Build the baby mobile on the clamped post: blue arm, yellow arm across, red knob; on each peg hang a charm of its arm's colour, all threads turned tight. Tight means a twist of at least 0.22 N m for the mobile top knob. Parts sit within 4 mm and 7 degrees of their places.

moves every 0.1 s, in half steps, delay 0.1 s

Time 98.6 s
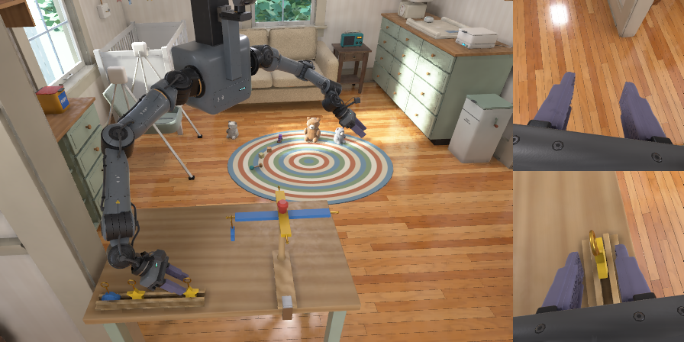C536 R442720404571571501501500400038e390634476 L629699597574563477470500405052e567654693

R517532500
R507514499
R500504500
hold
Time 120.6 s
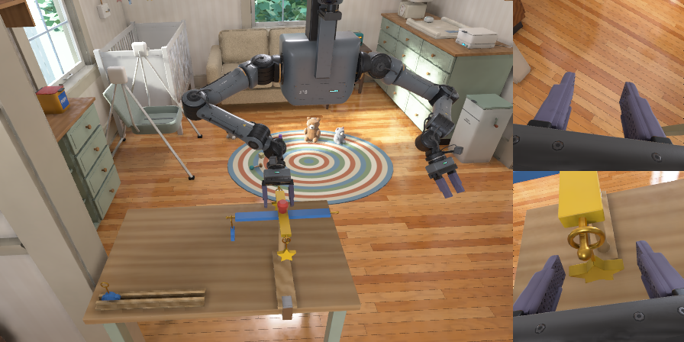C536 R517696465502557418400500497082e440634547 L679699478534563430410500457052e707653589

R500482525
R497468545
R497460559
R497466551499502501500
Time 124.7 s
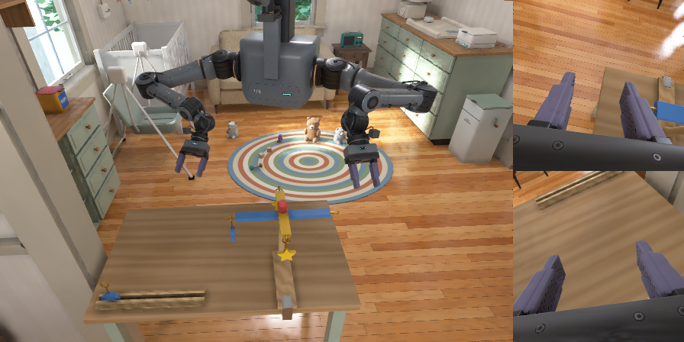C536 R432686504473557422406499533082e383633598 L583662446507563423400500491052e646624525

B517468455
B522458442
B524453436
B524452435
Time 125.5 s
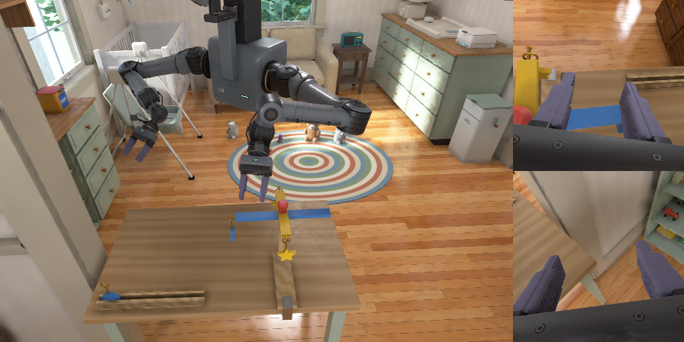C536 R365686538449557435421499561082e351633641 L489662435482563425403500523052e579624490

B504494490
B508494487
B518485472
B528475455
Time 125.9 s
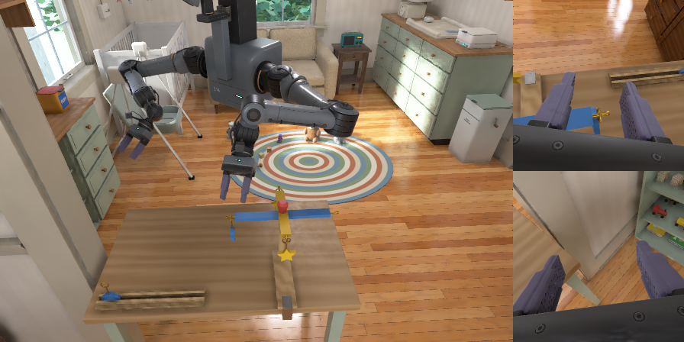C536 R359687544446557438424500565082e346633649 L477661435479563426404501528052e565624485

B536467443
B540463436
B540463436
B536466441
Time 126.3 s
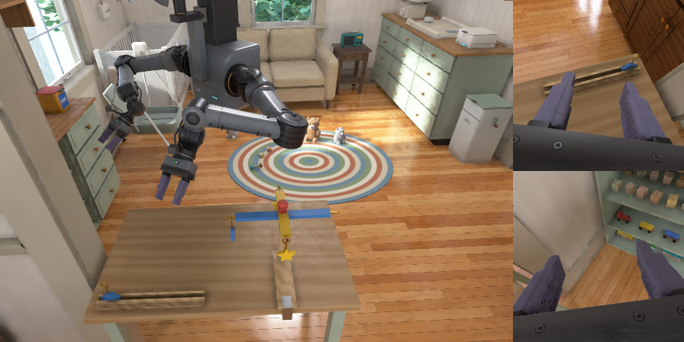C536 R326686566436557449437499578082e335633669 L423661437465563431411500545052e525624472

B531472450
B523480463
B512489480
hold
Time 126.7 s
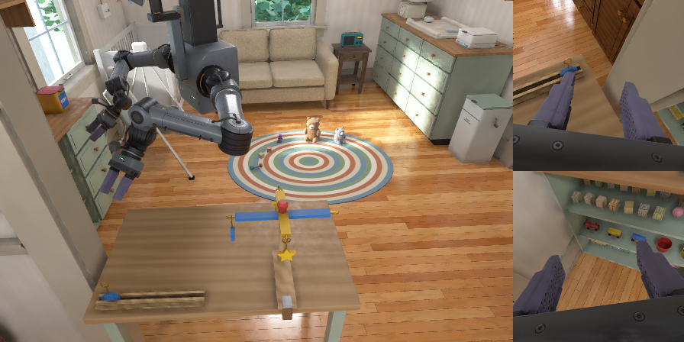C536 R305686585429557457448499585082e328633689 L385662444457563436417500556052e484624465

hold
hold
hold
hold
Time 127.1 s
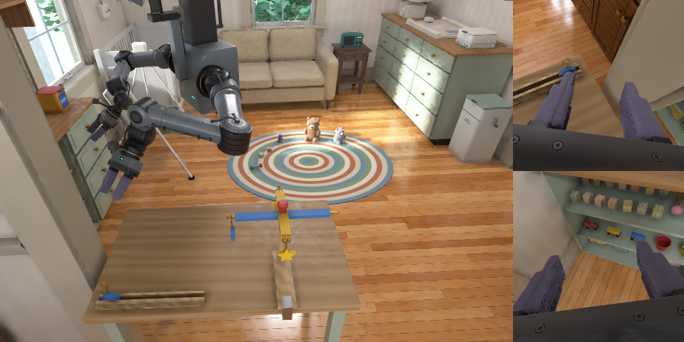C536 R306686586429557458449499586082e328633690 L384662445456563436418500557052e482624465

hold
hold
hold
hold
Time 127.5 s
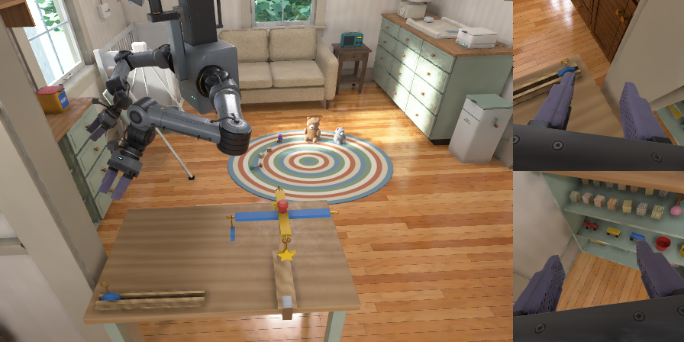C536 R305686586429557458449499586082e328633690 L384661445456563436418500557052e482624465

L500510492500506500486
L503522480500514500500
L504538465500522503500
L504550453499530504500
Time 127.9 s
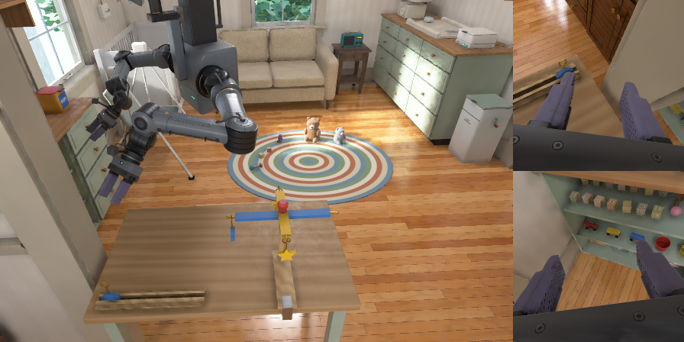C536 R305686586429557458449499586082e328633690 L384665442452564440422500563052e487623466

L504552445497536506500
L506554441497538506500
L507556439496538507500
L508558441496538507500
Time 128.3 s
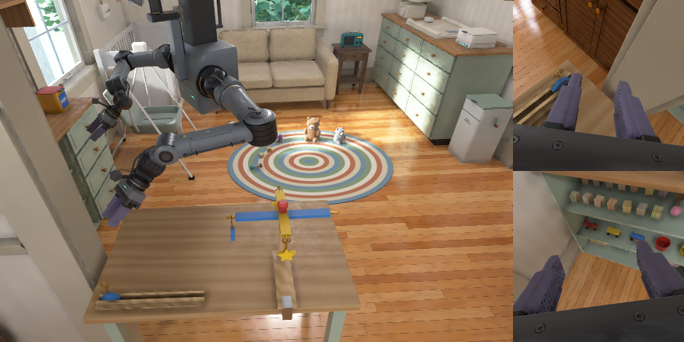C536 R305686587429557458449499586082e328633690 L384677430436561454441499581038e503620471

L510558442497540506500
L508558443497540506500
L508560443497538506500
L508560443499536504500
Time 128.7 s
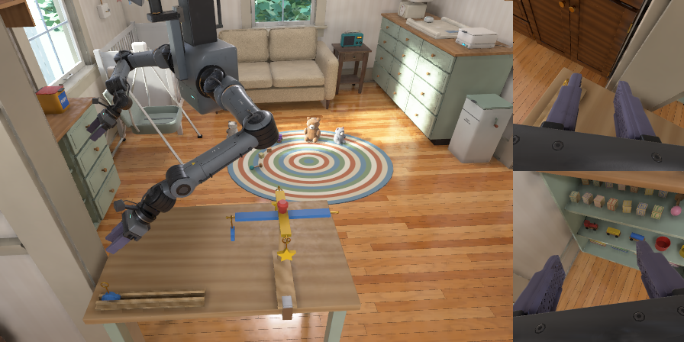C536 R305686586429557458449499586082e328633690 L386690417423558474467499594038e503622471

L510560445499536504500
L508554449499536504500
L507542462497526503500
L504526473499516501500
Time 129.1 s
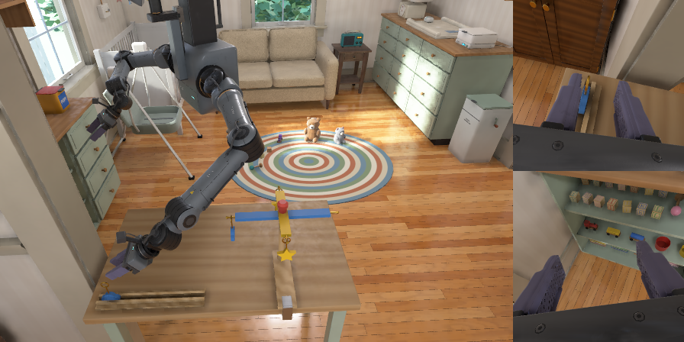C536 R305686586429557458449499586082e328633690 L388703406417555495494499600038e491632468

L504514487500508500500
L501504496
L501502499
hold
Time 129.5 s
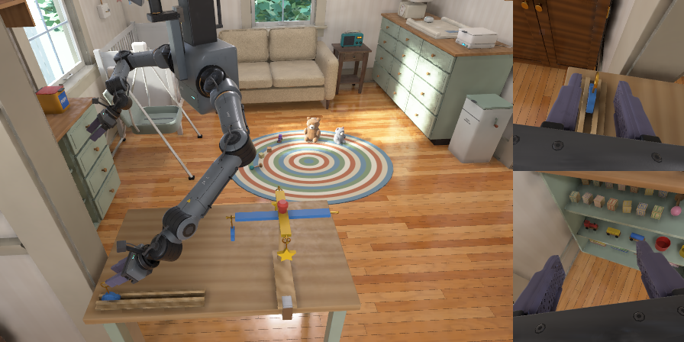C536 R305686586429557458449499586082e328633690 L388705403416554499499500600038e485635467

L499502499
L494512500
L487526501
L477548500
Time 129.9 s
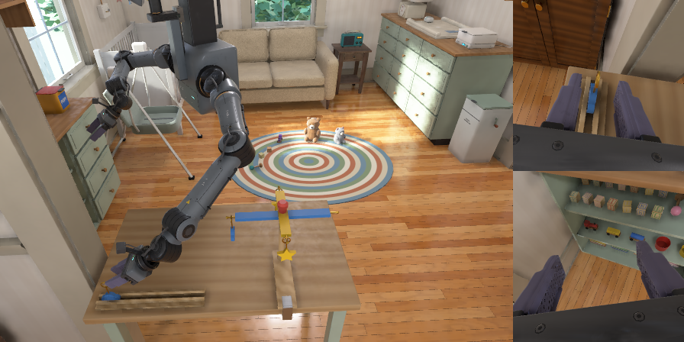C536 R305686586429557458449499586082e328633690 L388707403416555499499500600038e484636467

L467566499
L463572500
L466568500
L475552500
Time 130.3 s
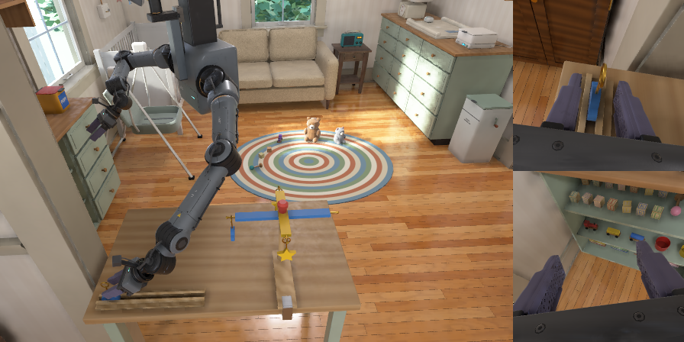C536 R305686587429557458449499586082e328633690 L381721403416554500499500600038e473645467

L484534499
L493516499
hold
hold
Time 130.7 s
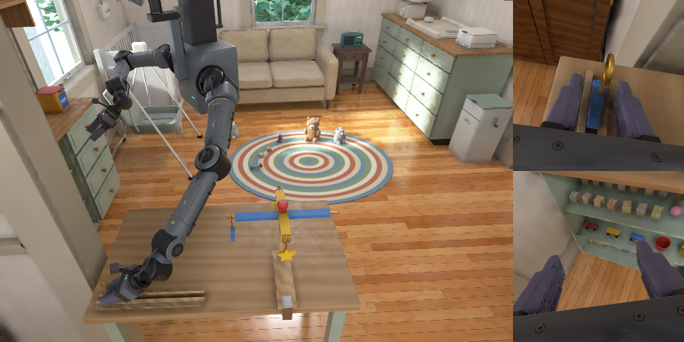C536 R305686586429557458449499586082e328633690 L378728403416554499499500600038e463651469

L500500497500500500462
hold
L499500501
hold
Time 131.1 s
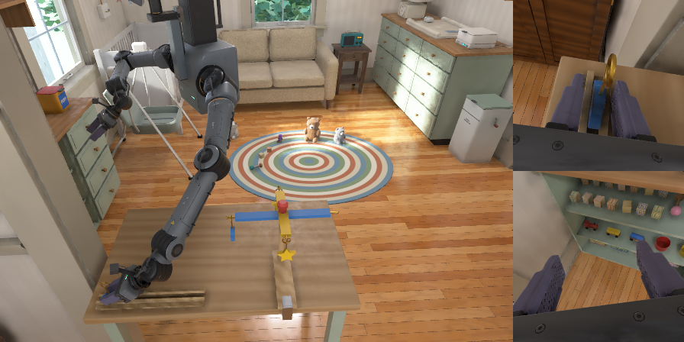C536 R305686586429557458449499586082e328633690 L377728403416554499499500600026e463651470

hold
hold
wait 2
L500484500
L500466500
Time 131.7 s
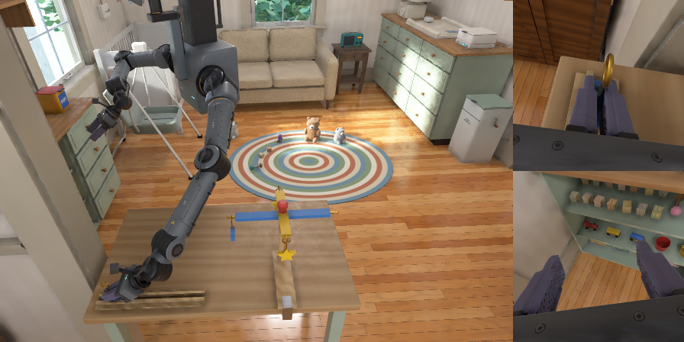C536 R305686586429557458449499586082e328633690 L378728403416555499499500600011e463651469

L500438497
L501416499
L501404499
L500400500
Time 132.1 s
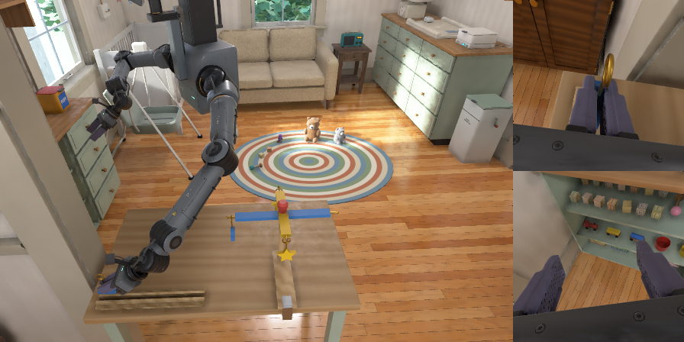C536 R305686586429557458449499586082e328633690 L378715403416555499499500600011e472643467

L499398501
L500398500
L500400500
L500400500
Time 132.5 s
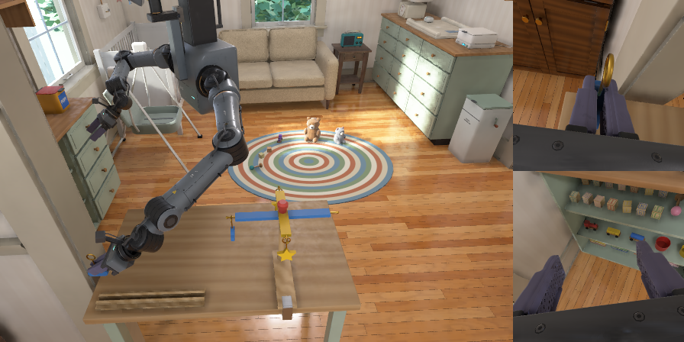C536 R305686586429557458449499586082e328633690 L378693403416555499499500600011e480632465

L499398501
L500398500
L499402499
L499410499
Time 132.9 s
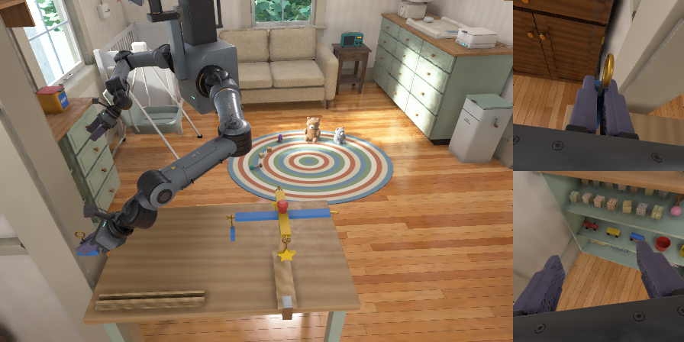C536 R305686587429557458449499586082e328633690 L378670403416555499499500600011e483624465

L499432501
L499458501
L500480500
hold
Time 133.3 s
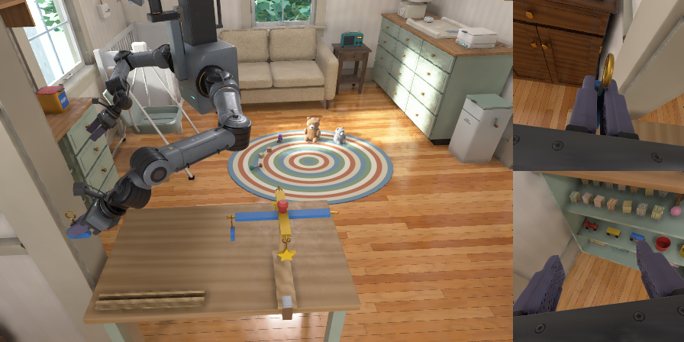C536 R305686586429557458449499586082e328633690 L377655403416555499499500600011e483620465

hold
hold
B500500502
B500499508
B501499518
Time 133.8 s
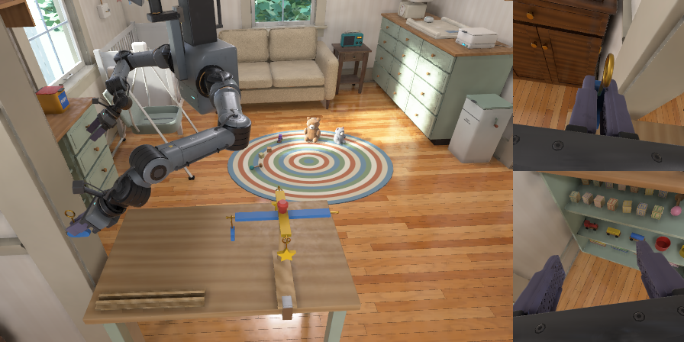C536 R305686586429557458449499586082e328633690 L378654403416555499499500600011e483619465

B502498527
B502497536
B502497544
B503496551
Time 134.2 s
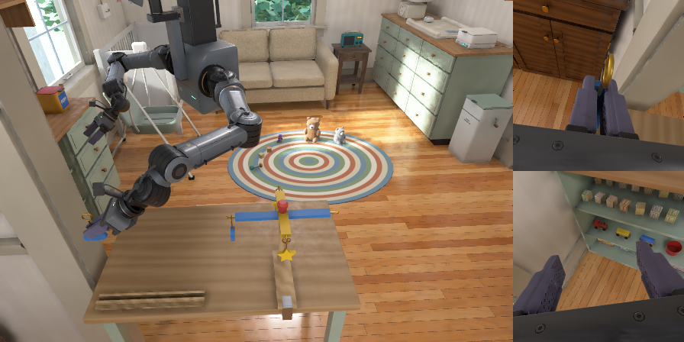C536 R306686576433557453442499581082e321633681 L393654399416555493491500600011e493619469

B503495558
B504495564
B504495569
B504495573
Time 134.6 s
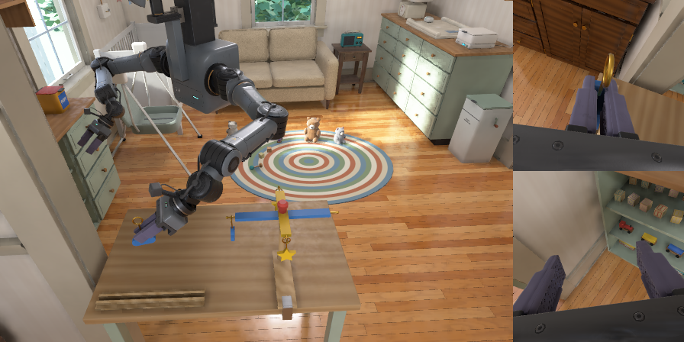C536 R311686553442557442429499570082e307633659 L428654394419554478474500596011e514619480

B505494576
B505494579
B505494580
B505494580
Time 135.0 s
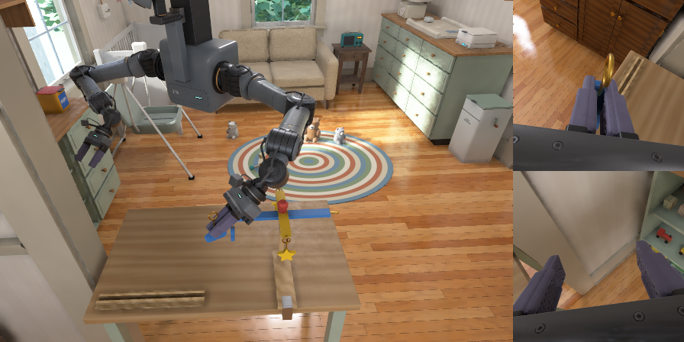C536 R324686525457557430414499551082e295633627 L475654397426554460452500588011e538619501

B504494578
B504494576
B504494573
B504495569
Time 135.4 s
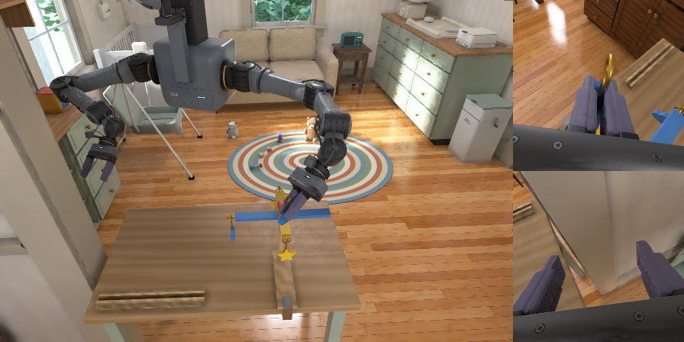C536 R344686499476557421404499529082e292633591 L521654412438554443432500574011e558619528

B504496564
B504496557
B503496550
B502496543
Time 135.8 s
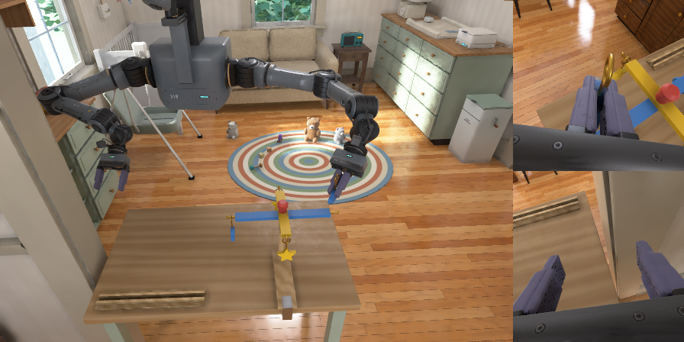C536 R365686482492557418400499510082e295633562 L556654432451554432419500559011e568619553

B502497535
B502498526
B501499517
B500499508
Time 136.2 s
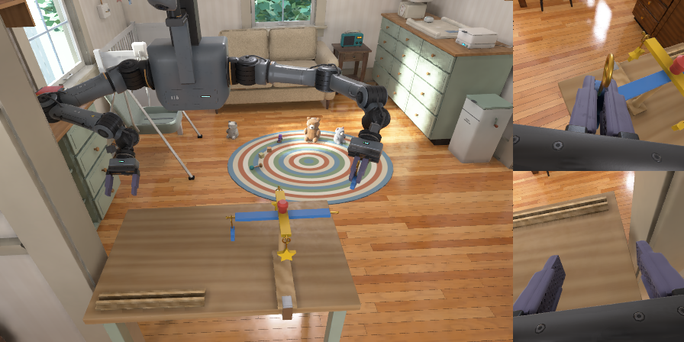C536 R378686475501557418400499498082e299633546 L573654446459554427413500549011e572619568

hold
hold
hold
hold
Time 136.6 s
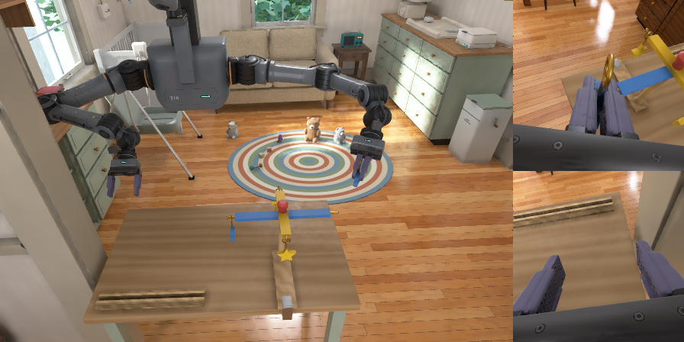C536 R379686474502557418400499497082e300633545 L575654448460555426412500548011e572619570

hold
hold
L500508511500498500500
L499518527500494500500
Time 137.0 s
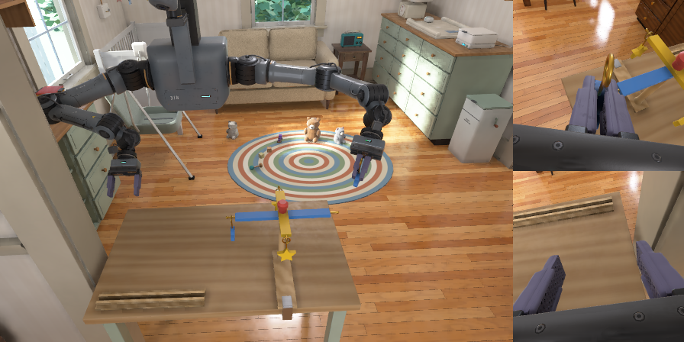C536 R379686474502557418400499497082e300633545 L575654448460554426412500548011e572619570

L497536548500486500500
L496552561500480500500
L494570559500476500500
L493580544499472501500
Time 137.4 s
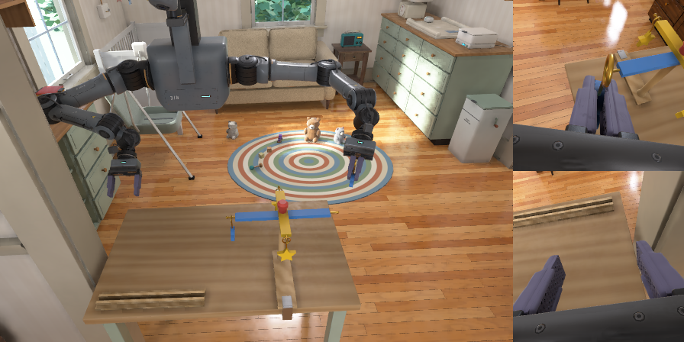C536 R379686474502557418400499497082e300633545 L574663459469555422407500537011e576620585

L494584508499468501500
L497586475500468500500
L497578443500472500500
L500566426500476500500
